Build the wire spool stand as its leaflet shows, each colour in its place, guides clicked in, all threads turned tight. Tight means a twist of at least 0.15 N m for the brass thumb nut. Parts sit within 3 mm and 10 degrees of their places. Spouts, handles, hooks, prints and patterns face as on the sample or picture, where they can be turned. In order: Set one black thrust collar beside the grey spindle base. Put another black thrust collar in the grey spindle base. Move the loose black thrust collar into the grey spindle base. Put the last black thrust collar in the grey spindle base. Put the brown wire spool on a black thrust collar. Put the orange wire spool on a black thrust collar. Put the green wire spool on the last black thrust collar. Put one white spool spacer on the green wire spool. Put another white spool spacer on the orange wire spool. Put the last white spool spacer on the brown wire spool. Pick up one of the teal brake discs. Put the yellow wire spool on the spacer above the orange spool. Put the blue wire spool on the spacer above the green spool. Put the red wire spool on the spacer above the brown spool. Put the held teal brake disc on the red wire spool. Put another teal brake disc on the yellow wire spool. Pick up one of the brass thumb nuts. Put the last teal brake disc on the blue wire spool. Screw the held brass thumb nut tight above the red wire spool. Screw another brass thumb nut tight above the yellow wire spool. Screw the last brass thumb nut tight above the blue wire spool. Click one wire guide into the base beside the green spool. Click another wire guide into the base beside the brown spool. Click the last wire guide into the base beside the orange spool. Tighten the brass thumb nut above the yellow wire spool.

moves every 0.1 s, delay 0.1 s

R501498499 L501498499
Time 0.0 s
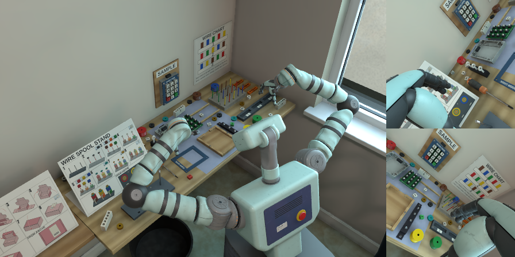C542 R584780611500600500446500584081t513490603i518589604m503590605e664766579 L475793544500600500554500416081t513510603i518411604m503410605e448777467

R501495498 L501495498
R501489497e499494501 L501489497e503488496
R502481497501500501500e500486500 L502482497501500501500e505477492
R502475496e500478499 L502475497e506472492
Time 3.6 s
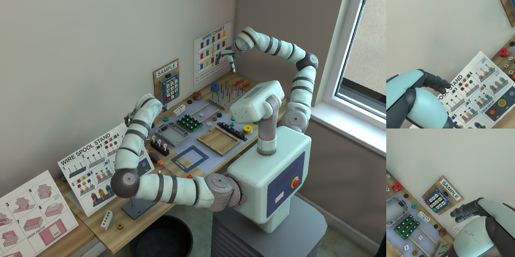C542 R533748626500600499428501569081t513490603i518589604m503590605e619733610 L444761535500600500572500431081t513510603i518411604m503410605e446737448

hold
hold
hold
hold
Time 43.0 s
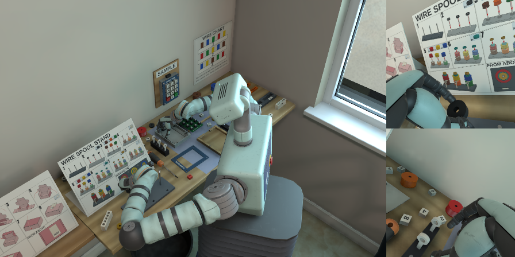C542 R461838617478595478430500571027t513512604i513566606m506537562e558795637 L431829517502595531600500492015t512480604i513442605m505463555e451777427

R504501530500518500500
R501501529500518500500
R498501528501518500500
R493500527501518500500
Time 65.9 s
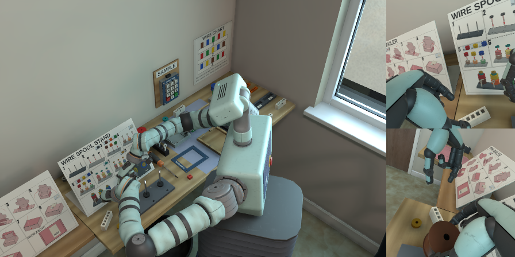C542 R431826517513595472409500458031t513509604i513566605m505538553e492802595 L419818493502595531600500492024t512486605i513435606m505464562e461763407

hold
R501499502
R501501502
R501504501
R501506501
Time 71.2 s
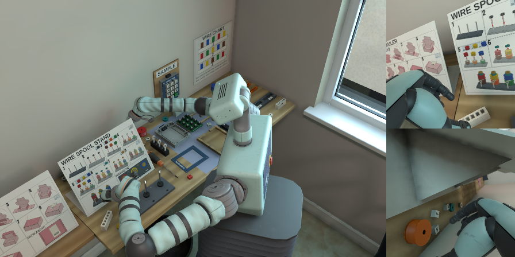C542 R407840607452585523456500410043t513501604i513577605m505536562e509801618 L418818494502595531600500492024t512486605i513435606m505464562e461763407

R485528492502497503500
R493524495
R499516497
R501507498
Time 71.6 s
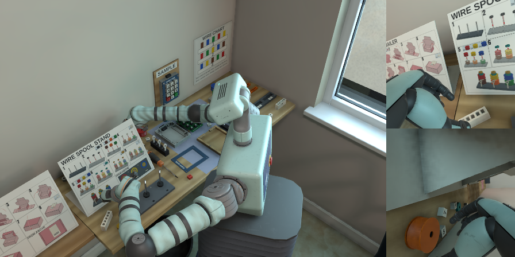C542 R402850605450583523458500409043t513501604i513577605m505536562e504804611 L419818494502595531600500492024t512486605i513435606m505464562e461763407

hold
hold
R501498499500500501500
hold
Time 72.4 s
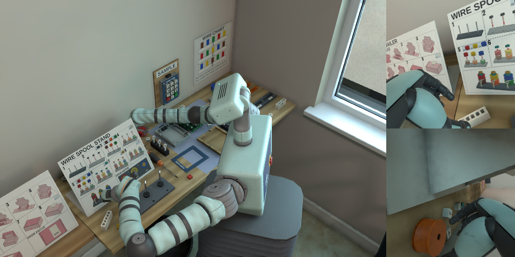C542 R402854605449583523458500409038t513504604i513574605m505536562e504806609 L419818494502595531600500492024t512486605i513435606m505464562e461763407

R502508499t500501500i500499500
R501503500t500504500i500495500
R501500500t500504500i500495500
hold
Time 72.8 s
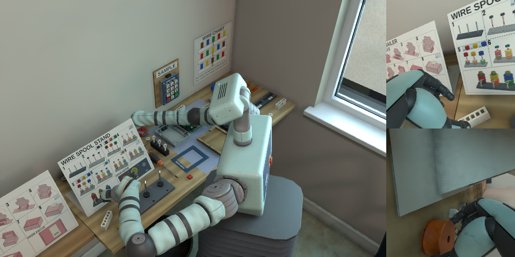C542 R402856605449583523458500409033t512508604i513569605m505536562e504806608 L419818494502595531600500492024t512486605i513435606m505464562e461763407

Rt500504500i500495500
Rt500501500i500498500
Rt501506500i501494500m500500499
Rt501510499i501490499m500500497
Rt501511499i501490499
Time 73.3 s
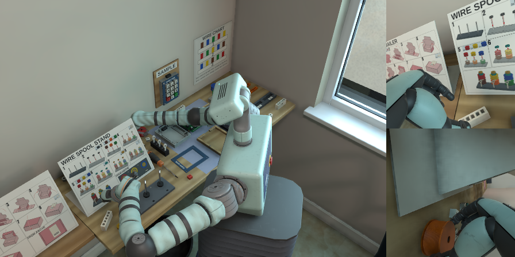C542 R402856605449583523458500409030t513509604i513567606m505536561e504806608 L419818494502595531600500492024t512486605i513435606m505464562e461763407

Rt501512499i501488498m500500497
Rm500500497
R502498499
Rm500500497
R501498499
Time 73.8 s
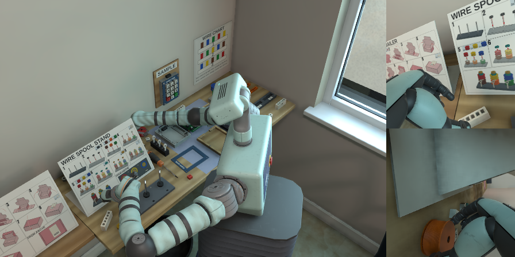C542 R402856605449583523458500409029t513509604i513567605m505536556e504806608 L419818494502595531600500492024t512486605i513435606m505464562e461763407

hold
Rm500501498
R502497500
R502492500
R503486500
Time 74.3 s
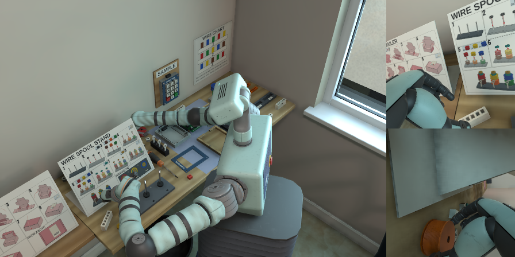C542 R402856605449583523458500409030t513509604i513566605m505537554e504806609 L419818494502595531600500492024t512486605i513435606m505464562e461763407

R507475501
R514466503
R528467508
R541474511
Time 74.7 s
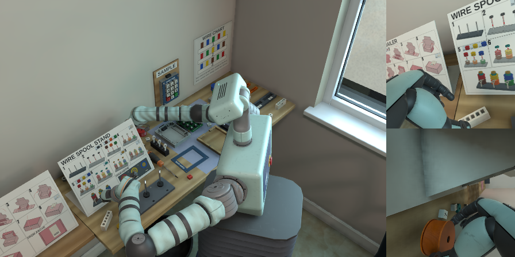C542 R407845606449583524458500409030t513509604i513566605m505538553e512804618 L418818494502595531600500492024t512486605i513435606m505464562e461763407

R548482511
R551487509
R552489503
R552490494
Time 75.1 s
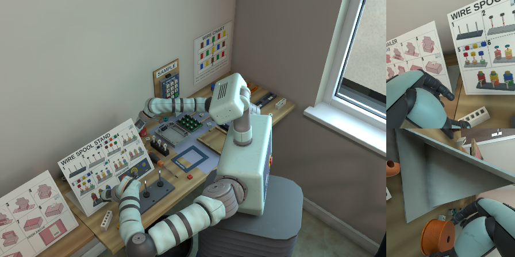C542 R428838610449582524458500409030t513509604i513566605m505538553e533802630 L419818494502595531600500492024t512486605i513435606m505464562e461763407

R550490484
R547489476
R542489469
R537490463
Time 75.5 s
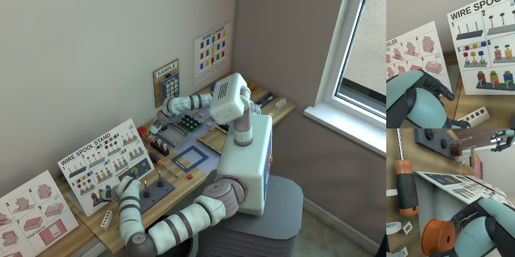C542 R449834602449582524458500409030t513509604i513566605m505538553e549798636 L419818494502595531600500492024t512486605i513435606m505464562e461763407

R529490457e508506498
R519489452
R508488449
R498488448
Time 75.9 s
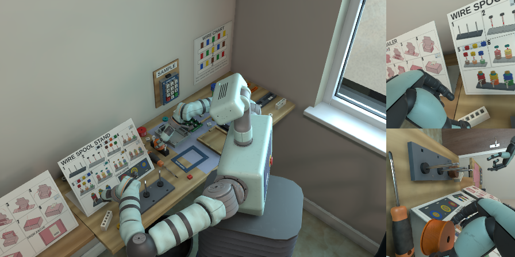C542 R460830583449583524458500409030t513509605i513566605m505538553e548803634 L419818494502595531600500492024t512486605i513435606m505464562e461763407

R491489448e455522478
R487490449e451521473
R486489449e451516470
R486489449t499512499m500500499e452512467
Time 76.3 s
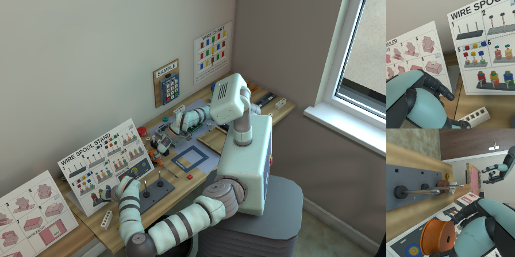C542 R455826560449583524458501409030t513509605i513566605m505538553e527811622 L419818494502595531600500492024t512486605i513435606m505464562e461763407

R487489450e455508464
R487491452e459506463
R490495460
R493500471
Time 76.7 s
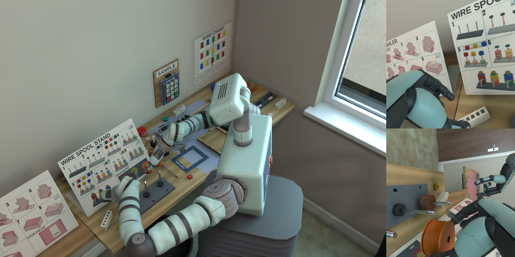C542 R448822539449583524458501409030t512509604i513566605m505537553e509814607 L419818494502595531600500492024t512486605i513435606m505464562e461763407

R496505484
R499509493
R501506499
R502501501
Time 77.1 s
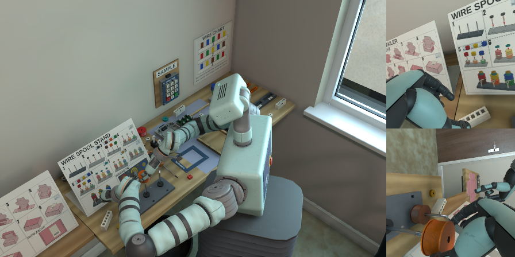C542 R446826532449583524458500409030t512509604i513566605m505537552e508816603 L419818494502595531600500492024t512486605i513435606m505464562e461763407

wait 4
Rt501512499
R501498501
hold
hold
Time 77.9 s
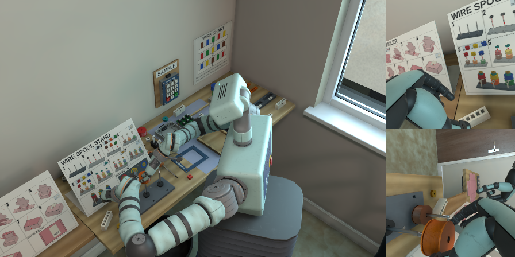C542 R446826532449583524458500409030t512509604i513566605m505537552e508816603 L419818494502595531600500492024t512486605i513435606m505464562e461763407

R501501501
R501503501
R501504500
R502505500
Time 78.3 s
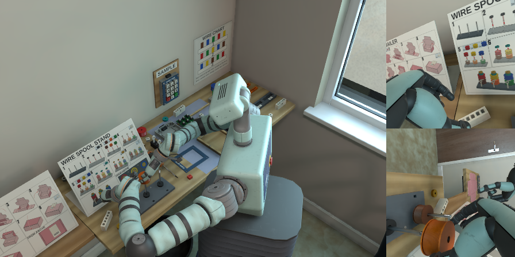C542 R446827532449583524458500409030t512509604i513566605m505537552e509817603 L419818494502595531600500492024t512486605i513435606m505464562e461763407

R502508500
R501512501
R501521501
R501530500
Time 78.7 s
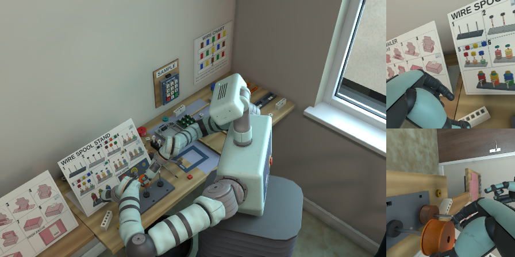C542 R446834532449583524458500409030t513509604i513566605m505537552e512819603 L419818494502595531600500492024t512486605i513435606m505464562e461763407

R501534500
R502532500
R502524501
R501515500t501509499i500492499
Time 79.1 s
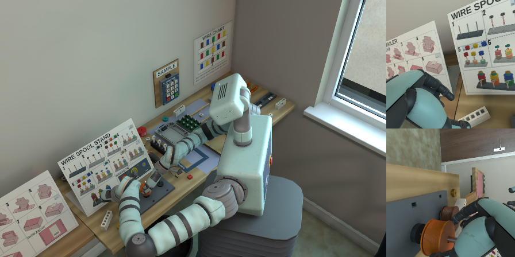C542 R446848532449583524458500409030t513509605i513566605m505537552e518824602 L419818494502595531600500492024t512486605i513435606m505464562e461763407

R501507500t500503500i500497500
Rt500499500i500501500
R501499501i500501500
Rt500498500i500502500
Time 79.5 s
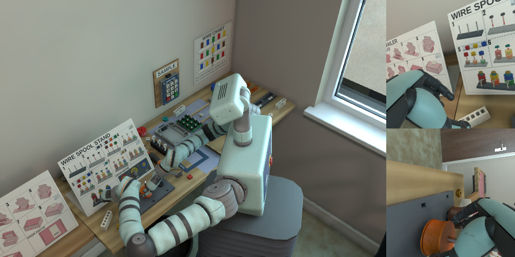C542 R446851532449583524458500409033t513508605i513569605m505537552e519825602 L419818494502595531600500492024t512486605i513435606m505464562e461763407

Rt500498500i500502500
Rt500494500i500506500m500500502
Rt500496500m500499505
Rm500500505
R501496500t500498500i500504500m500500505
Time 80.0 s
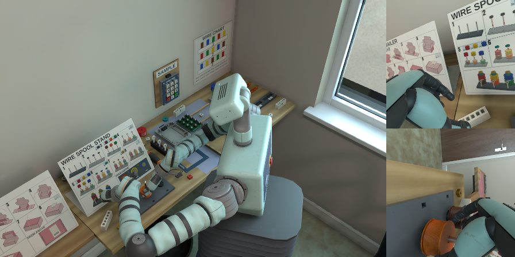C542 R446851532449583524458500409040t513503605i513574605m505537557e519825602 L419818494502595531600500492024t512486605i513435606m505464562e461763407

R501490500i500503500m500500505
R501481501m500500502
R500469502m500500502
R498462508m500500503
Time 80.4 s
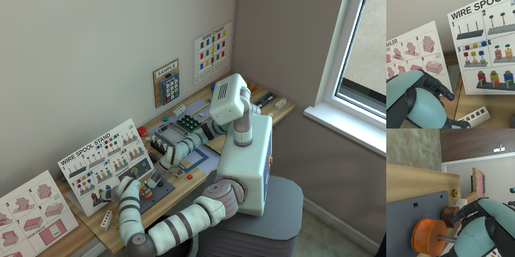C542 R447843532449583524458500409043t513501605i513577605m505537560e516822603 L419818493502595531600500492024t512486605i513435606m505464562e461763407

R495463517
R491471526
R489485533
R491495532m500500499
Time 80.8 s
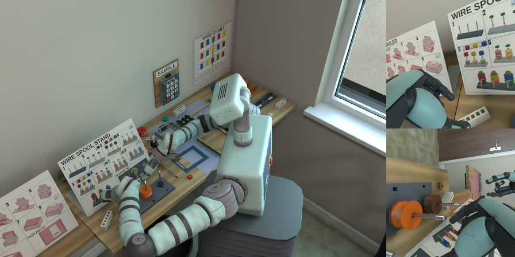C542 R443831543449583523458500409043t513501605i513577605m505537563e514814611 L418818494502595531600500492024t512486605i513435606m505464562e461763407

R494500522
R497501512
R499500505
hold
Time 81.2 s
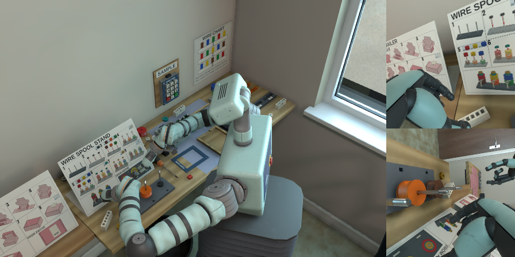C542 R440832550449583523458500409043t513501605i513577605m505537562e516812615 L419818494502595531600500492024t512486605i513435606m505464562e461763407

hold
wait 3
R502499499
hold
hold
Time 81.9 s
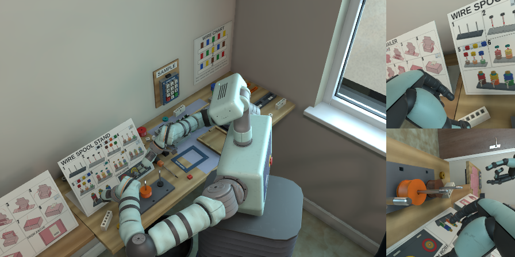C542 R441832549449583524458500409043t513501605i513577605m505537562e516813615 L419818494502595531600500492024t512486605i513435606m505464562e461763407

hold
B500500497
B500500488
B500500474
B500500460
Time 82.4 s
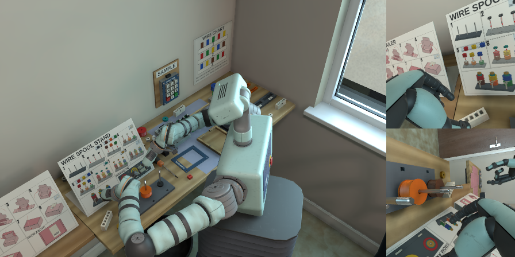C542 R442832552450583525456500410043t513501605i513577605m505537562e521813616 L418818497503595531599500489024t512486605i513435606m505464562e457763411

B501500449
B501500440
B500500433
B500499429
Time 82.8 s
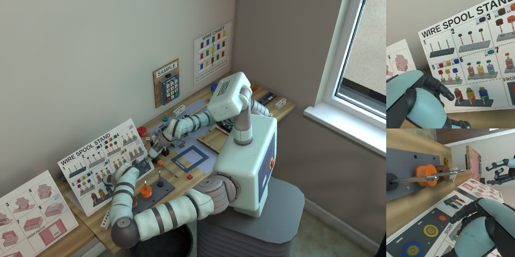C542 R451832570455583533442500419043t513501605i513577605m505537562e541813620 L418818520508595530596500473024t512486605i513435606m505464562e442763430

B501499429
B501500432
B500500438
B500500447
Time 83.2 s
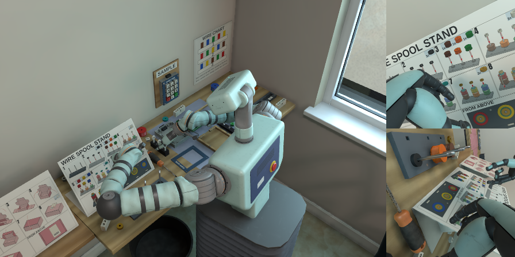C542 R467832591462583542426500433043t513501605i513577605m505537562e565813620 L425818549514595527588500453024t512486605i513435606m505464562e428763455

B500500458
B500500471
B500500485
hold
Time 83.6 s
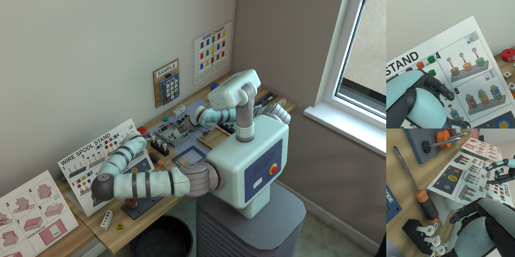C542 R477832600467583546418500442043t513501605i513577605m505537562e576813619 L431818563517595525582500443024t512486605i513435606m505464562e424763467

hold
hold
hold
hold
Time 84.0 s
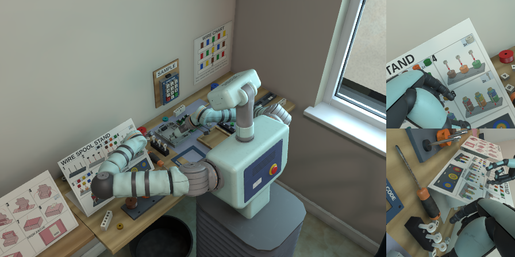C542 R477832600468583546418500442043t513501605i513577605m505537562e576813619 L430818563517595525582500443024t512486605i513435606m505464562e424763467

R502493500
R504487501
R510487505498501499500
R519490510496503497500
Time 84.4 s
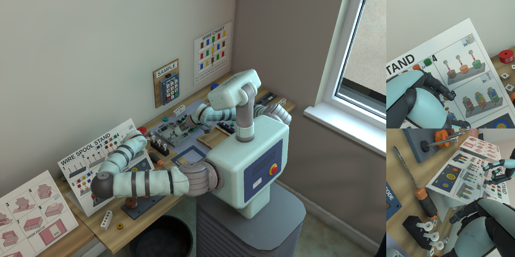C542 R479829601468583545418500443043t513501605i513577605m505537562e577810621 L430818563517595525582500443024t512486605i513435606m505464562e424763467

R530497518494504496500
R538503523492505495500
R543506525491506495500
R544506526491507495500e546485502
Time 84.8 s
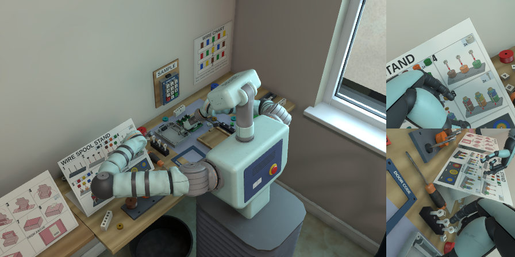C542 R495830610477590537414500449043t513501605i513577605m505537562e593804624 L430818563517595525582500443024t512486605i513435606m505464562e424763467

R544506527491507494500e544483499
R544507527490506494500
R544507527490506495500
R545507527491506495500
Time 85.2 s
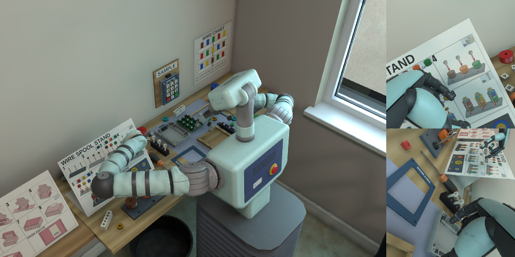C542 R515833622488596525409499458043t513501605i513577605m505537562e613795623 L431818563517595525582500443024t512486605i513435606m505464562e424763467

R545506526491506495500
R544506526490507496500e529480490
R544507527490507496500e525484489
R545507527490506496500e521485490
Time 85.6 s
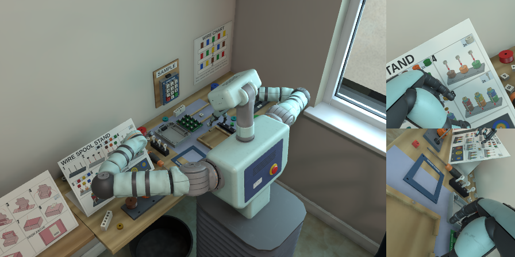C542 R535837634496599511406500467043t513501605i513577605m505537562e627785618 L431818563517595525582500443024t512486605i513435606m505464562e424763467

R545506526490506496500e516488491
R544507526490506496500
R544507526490506497500
R545507526490506497500
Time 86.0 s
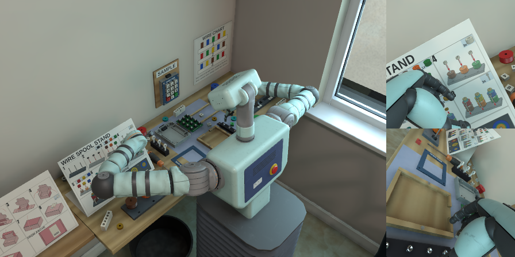C542 R555840646500600495403499476043t513501605i513577605m505537562e634781614 L431818563517595525582500443024t512486605i513435606m505464562e424763467

R545507526490506497500
R545507526489506497500
R544507526489506497500
R542508524490506497500
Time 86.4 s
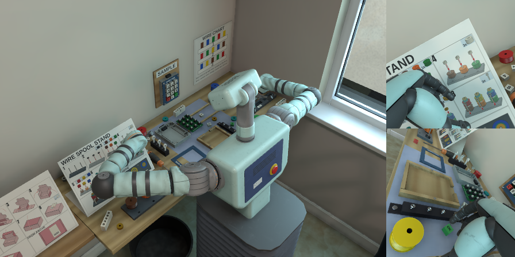C542 R575844658502598479401499485043t513501605i513577605m505537562e634782614 L431818563517595525582500443024t512486605i513435606m505464562e424763467

R534510519492505498500e488516505
R524512513494503498500e486520505
R513513506
R504512501
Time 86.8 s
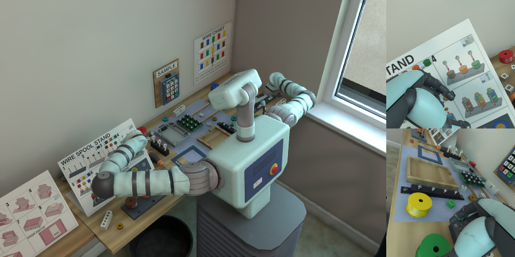C542 R586849664502595469400499491043t513501605i513577605m505537562e629788616 L431818563517595525582500443024t512486605i513435606m505464562e424764467

R500507499500500499500
hold
hold
R500498498
R500499498t500502500i500498500
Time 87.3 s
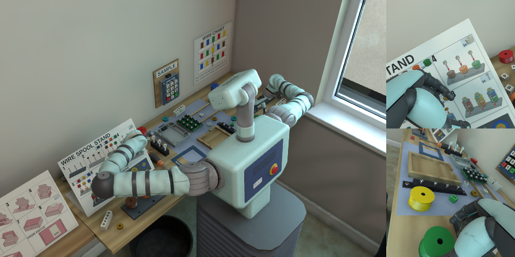C542 R586851664503595469400500491043t513501605i513577605m505537562e628790616 L431818563517595525582500443024t512486605i513435606m505464562e424763467

R500503498t500503500i500496500
R500507498t500501500i500498500
R500508498t500503500i500497500
R500508498t500502500i500497500
